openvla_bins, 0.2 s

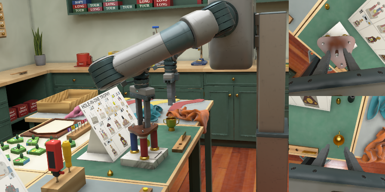R 150 32 1973, 6 97 22, 33 -23 92, 52. L -1 122 1586, 6 97 22, -57 -15 81, 45. Base. Camera 642, -6 -97 -22

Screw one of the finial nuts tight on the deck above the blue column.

128 128 128 128 128 128 105 119 118 118 128 127 128 90 128 128 128
